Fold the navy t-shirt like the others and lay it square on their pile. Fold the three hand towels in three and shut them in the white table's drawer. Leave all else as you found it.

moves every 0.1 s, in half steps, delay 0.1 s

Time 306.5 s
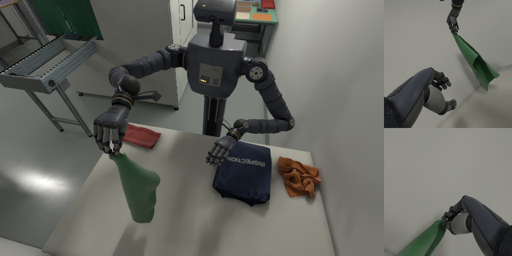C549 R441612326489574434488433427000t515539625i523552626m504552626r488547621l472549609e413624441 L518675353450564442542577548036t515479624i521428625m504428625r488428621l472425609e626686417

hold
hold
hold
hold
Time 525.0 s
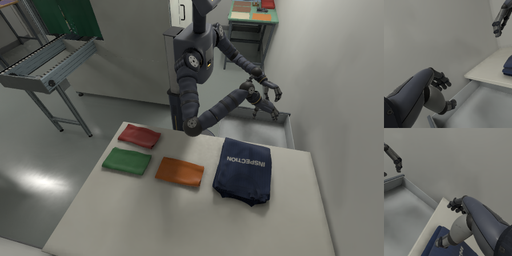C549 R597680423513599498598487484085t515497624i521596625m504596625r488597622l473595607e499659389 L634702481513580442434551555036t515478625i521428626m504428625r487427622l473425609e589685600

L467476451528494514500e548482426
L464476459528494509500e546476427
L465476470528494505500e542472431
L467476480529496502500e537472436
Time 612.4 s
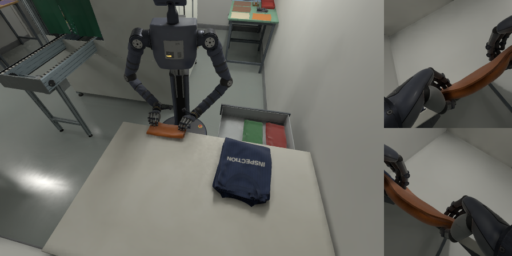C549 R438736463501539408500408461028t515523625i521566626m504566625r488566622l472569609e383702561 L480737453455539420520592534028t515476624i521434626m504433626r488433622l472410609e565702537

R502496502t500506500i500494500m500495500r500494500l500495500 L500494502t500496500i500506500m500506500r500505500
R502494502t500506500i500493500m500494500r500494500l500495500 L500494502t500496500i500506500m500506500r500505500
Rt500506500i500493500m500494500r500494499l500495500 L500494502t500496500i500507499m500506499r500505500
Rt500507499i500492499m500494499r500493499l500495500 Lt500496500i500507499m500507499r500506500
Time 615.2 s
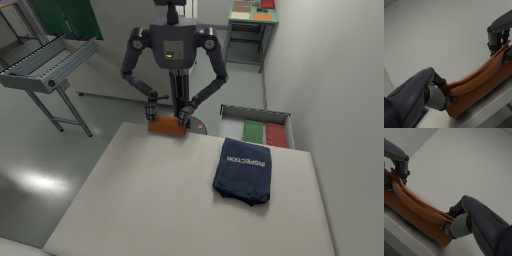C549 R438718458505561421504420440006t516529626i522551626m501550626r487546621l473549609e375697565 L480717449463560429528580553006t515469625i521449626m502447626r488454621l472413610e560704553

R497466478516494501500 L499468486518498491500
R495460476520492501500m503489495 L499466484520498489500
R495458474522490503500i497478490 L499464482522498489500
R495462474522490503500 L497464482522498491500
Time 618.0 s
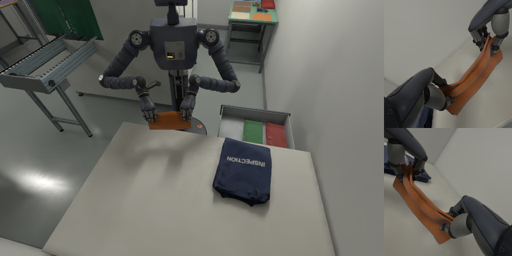C549 R447692434513595471538468413005t518529626i521550626m502548625r488545621l473549609e363675506 L489692435490595470531531590006t515470625i522450626m505449626r488455621l472413610e570685502

L506502496 B515501559
B517501565
B518501569
Lm500512494 B520501574
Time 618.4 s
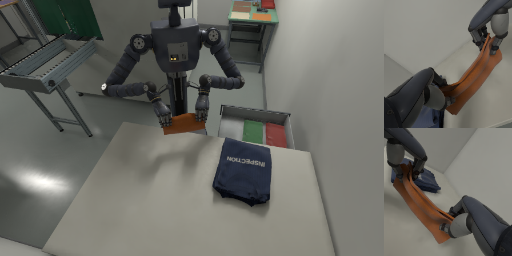C549 R470692424517595474552469421005t519529626i521551626m502548625r488545621l473549609e375675482 L511692433495595469516531594006t515470625i522450626m505448626r488455621l472413610e580685513

R499502498 B521502578
R499502497502500501500 L506500500 B521502582
B521502583
R499500497 B522502583
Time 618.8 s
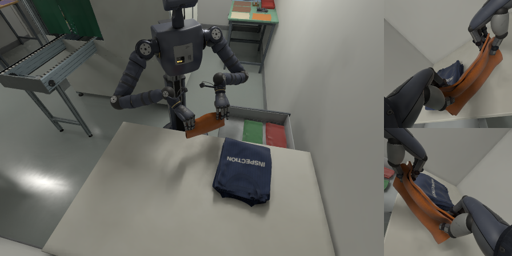C549 R503692418523595479569469435005t520530626i521551626m502548625r488544620l473549609e397675452 L541692436502595469494531595006t514470625i522450626m501449626r488455621l472413610e590685530

B523502583
B522502583
B521502581
B521502579
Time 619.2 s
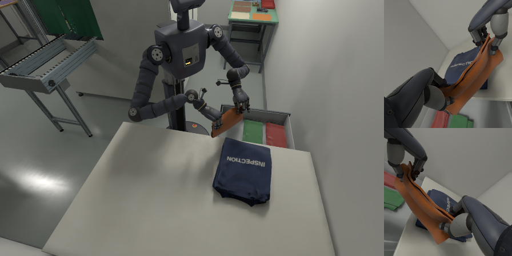C549 R539692420527595486583469454004t521530626i521552626m502548625r488544620l473549609e428675427 L572692447510595471471531590005t513470625i522450626m501449626r488455621l472413610e596685550

B520502575
B519502570
B517501565
L503500500 B516501559
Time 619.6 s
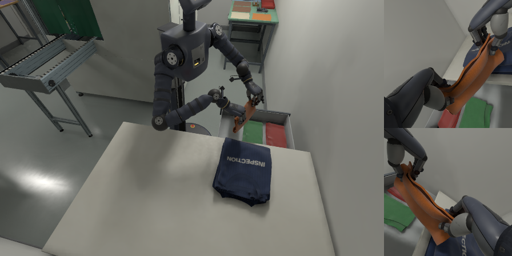C549 R571692430530595492591469474004t522531626i521552626m502548625r488544620l473549609e461675412 L597692464516595474451531581005t512469625i522450626m501449626r488454621l472413610e597685569

R497500495 B514501554
Rm503490495 B512501547
L503500501t507461483 B510501539
B508501531
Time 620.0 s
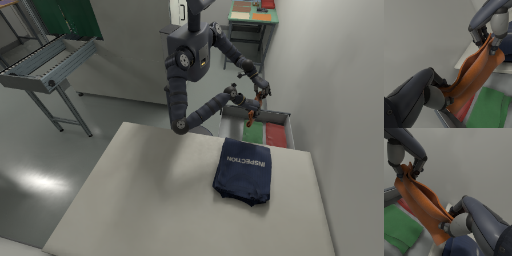C549 R592692441531595497595469489004t522531626i521552626m502548625r488544620l473549609e487675405 L612692479520595476438531573005t512469625i522450626m501449626r488454621l472413610e595685583

L502500499 B506501523
B504501514
R497502493 L500500500
hold
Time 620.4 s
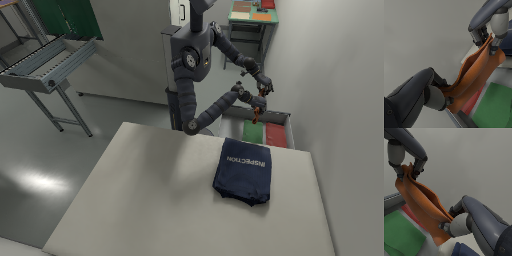C549 R600692447531595499595469496004t523531626i521552626m502547626r488544620l473549609e498675404 L618692486522595478433531568005t511469625i522450626m501448626r488454621l472413610e594685588

hold
L503500501
hold
hold
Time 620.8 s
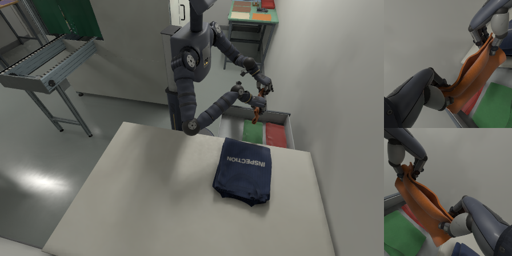C549 R600692447531595499595469496004t523531626i521552626m502547626r488544620l473549609e498675404 L617692486522595478433531568005t511469625i522450626m501448626r488454621l472413610e594685588

hold
hold
R489522500501498502500 L480520505501496502500 B500500500
R481544502500496504500 L461542511503494503500
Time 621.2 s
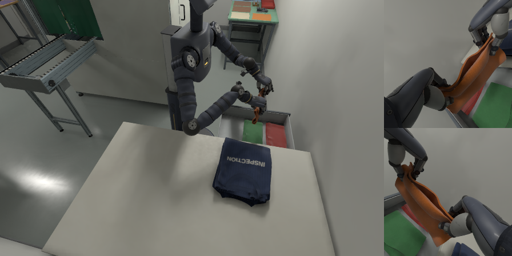C549 R600692447531595499595469496004t523531626i521552626m502547626r488544620l473549609e498675404 L617692486522595478433531568005t511469625i522450626m501448626r488454621l472413610e593685588

R476554500500496504500 L456554514503490503500
R477554497500496504500 L459552512502490504500
R479556496498496505500 L461554511502490505500
R479558496498496505500 L466554511504490505500
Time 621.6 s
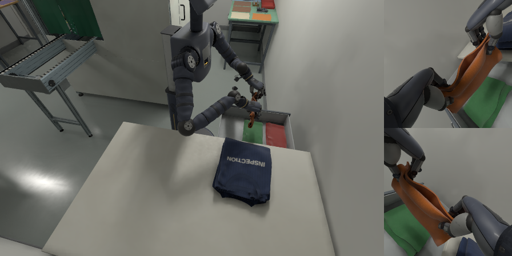C549 R595703448528596501596472500003t523531626i521552626m502547626r488544620l473549609e492676404 L608703488521596481429528564005t511469625i522450626m501448626r488454621l472413610e587691589

R481558497498496505500 L470554511503490503500
R481556497500498504500 L474554510503492503500e473516508
R481556497500500504500 L475554509e476512511
R479558498500504504500 L480556509503498503500e478510514
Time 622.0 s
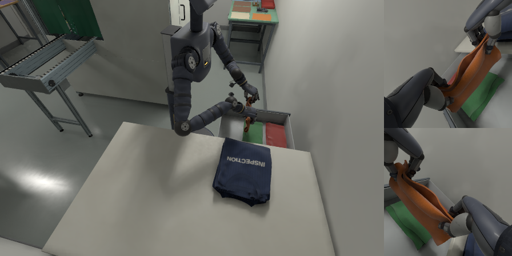C549 R591714449525597501597475503003t523531626i521552626m502547626r488544620l473549609e487678405 L601715490519597484425525561005t511469625i522450626m501448626r488454621l472413610e580696591

R479560498 L483556510
R479560498497506503500 L484558509503500501500
R481558497497506503500 L484558507503500503500
R483556497 L488556508
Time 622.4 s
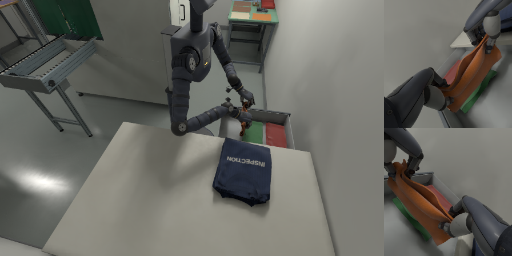C549 R587726450523597501597477501003t523531626i521552626m502547626r488544620l473549609e482681408 L597726491518597486424523561005t511469625i522450626m501449626r488454621l472413610e575698593

R488556497500504504500 L492552506501500502500
R491554495500506504500 L496550506501502502500
R496550495 L498548505e496500506
R498548495497502503500 L502546504503500501500
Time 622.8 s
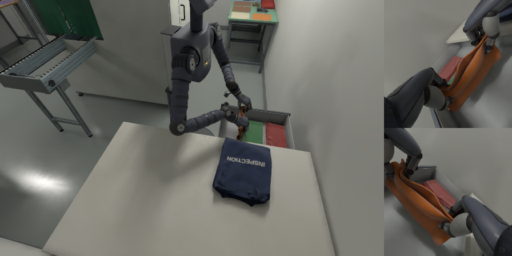C549 R584737450521598501598479498004t523531626i521552626m502547626r488544620l473549609e480685412 L595737492516598486425521562005t511469625i522450626m501449626r488454621l472413610e571699595

R499544492e505508506 L503544503
R499542492e505506506 L503542503
R499540494499502503500 L502538505503498503500
R498536495 L502534505
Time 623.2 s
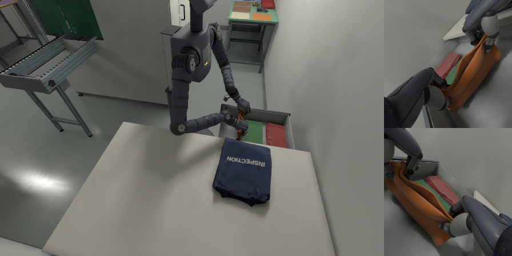C549 R584745450520598500598480498004t523531626i521552626m502547626r488544620l473549609e480687414 L595745492516598487424520562005t512469625i522450626m501449626r488454621l472413610e570700595

R495532494 L500530504
R491530495 L496528506501500502500
R488526497499500503500 L491526509
R483524497 L486522508503500501500
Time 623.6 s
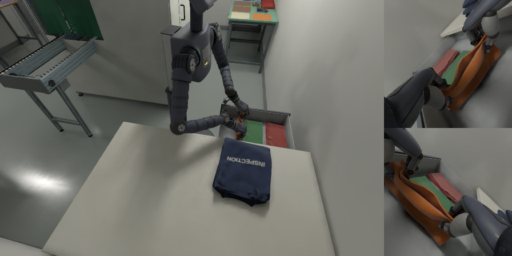C549 R584751451519598500598481498004t523531626i521552626m502547625r488544620l473549609e480689417 L594751492514598488424519562005t512469625i522450626m501449626r488454621l472413610e568701594

R481522497497502503500 L484520509
R479522498497502503500 L484520509
R479520498 L484520509503500501500
R479520496499502503500 L484518509
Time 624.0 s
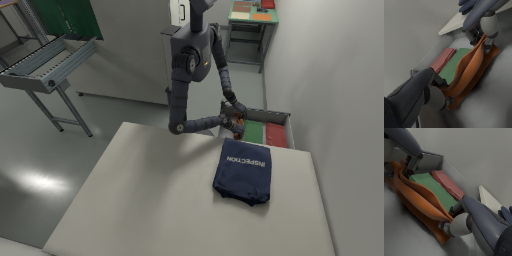C549 R580755452518598500598482498004t523531626i521552626m502547625r488544620l473549609e478690418 L590755493514598488424518563005t512469625i522450626m501449626r488454621l472413610e565702595

R479518496 L482518508502498504500
R478518499499500503500 L482518508
R478518499497500503500 L483516510503500501500
R478516499 L483514510
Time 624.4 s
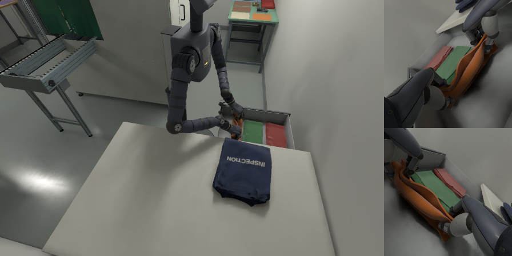C549 R576758453517599500599483498004t523531626i521552626m502547625r488544620l473549609e474691419 L586758494513599489424517562005t512469625i522450626m501449626r488454621l472413610e562703595

R478516499499502503500 L483516510503500501500
R479516496500502504500 L483516510503498503500e496500502
R479516496 L482514508
R479514498 L486512508
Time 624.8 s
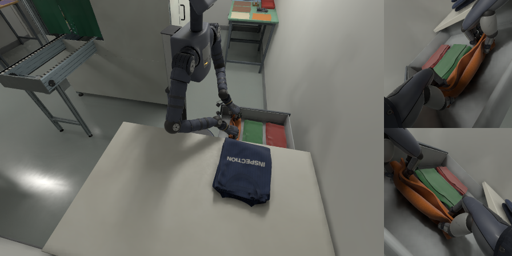C549 R572761454515599501599485498004t523531626i521552626m502547625r488544620l473549609e472691421 L582761495512599490423515563005t512469625i522450626m501449626r488455621l472413610e560703596

R485510496497500503500 L490510507503500501500
hold
hold
hold
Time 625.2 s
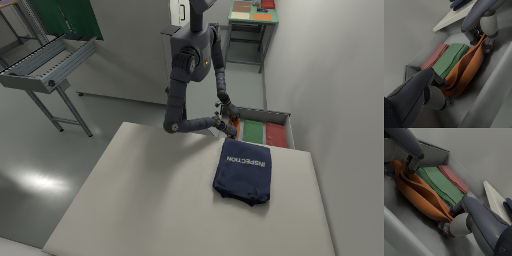C549 R570762454515599500599485498004t523531626i521552626m502547625r488544620l473549609e470691421 L580762495511599490424515563005t512469625i522450626m501449626r488455621l472413610e559704596

L502504505
Rt497540483m503491495
R498504495499502503500t495528489i499487494m502499497r499507501l499505501 L501504506503500503500t506472489i498511495m503504497r500496500l500502500
R498502495500502504500t493505497i500509500m501515500r498521503l497520501 Lt504495497i499490501m502488500r498481502l500504500
R496502495t492489499i500519500m500526500r499528502l499523501 L502502505503500503500t503511500i499478500m501481500r499470502l500508500
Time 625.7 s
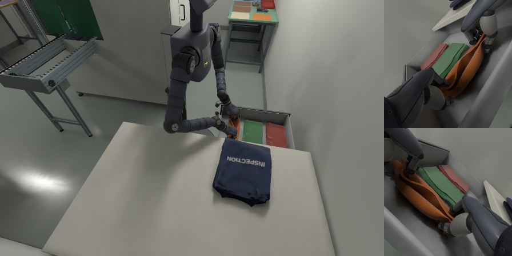C549 R570762454514599500599486498005t523532626i522554627m503550625r487548621l472552610e470691421 L580762496510599491423514563006t513468625i522447626m502447626r488452621l472415610e559704596

R497502497498500505500t492485499i499520498m501522500r500519500l501521499 L502500504503500503500t502516500i499480499m502479500r500476500l501505499
R496500500498500505500t494484499i499517497m501516499r501508499l502510499 L500498500503500503500t500518500i499482497m501486499r500488499
R498498501500500504500t498493500i499507499m501505500r501506500l501506499 L497498499502500504500t500507500i499493499m501494499r501496499
R498498501502500504500t500499500i500501500 L497496499502500504500t500501500i500499500l500500499
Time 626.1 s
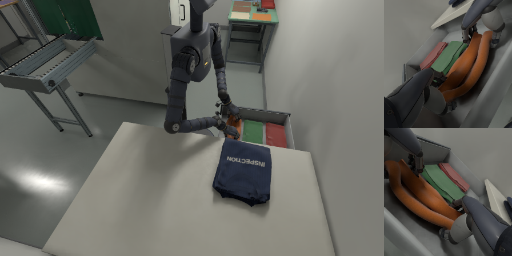C549 R569762454511599499599489498044t514517624i521577624m504576625r487571622l472576610e471690420 L580762496508599494423511563044t515483624i521424625m504425625r487425622l473422610e560703595

R498498501500500504500i500498501r500504500 L498496501503500503500t500498500
R498498501500500504500t501502500m500499500 L497498499503500503500
R498500501500500504500 L499498498502500504500
hold
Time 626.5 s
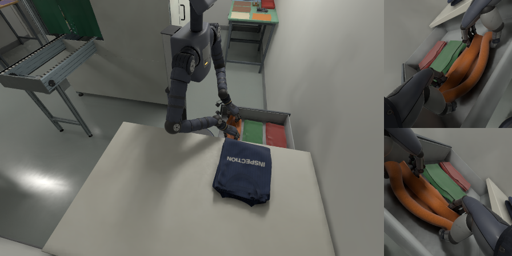C549 R568762454508600500600492498043t515518624i521576625m504576625r487576622l472578610e472690419 L579762496506600495423508563043t515482624i521424625m504424625r488424622l473422609e560704595

hold
hold
L498500501
hold
R498498501502500504500t500504500i500498500m500499500r500494500l500494500 L498498501502500504500t500499500r500506500l500505500
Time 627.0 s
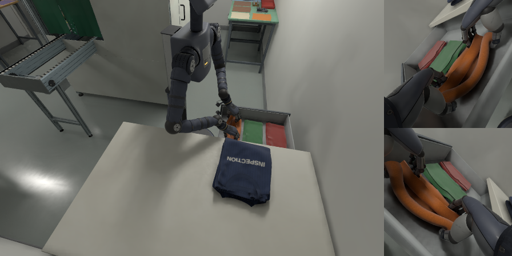C549 R568762454507600500600493498042t515518624i521575625m504576625r487576622l472578610e473689419 L579762496505600495423507563043t515482624i521425625m504424625r488424622l473422609e561703595

R494494501503498512500t501514498i500493499m500496499 L495496502505498511500t501488498i500506499m500503499
R490492502504496518500t502524494i500487497m500493498 L493494503507498516500t502476495i499513498m500506499
R490492502503496521500t502523493i500487497m500492498r500497500l500497500 L493492503508498518500t502470491i499516496m500509498r500502500l500503500
R491494504503498521500t500510497i500494499r500496500l500496500 L493492503506498519500t501481495i500511498m500508499r500503500l500504500
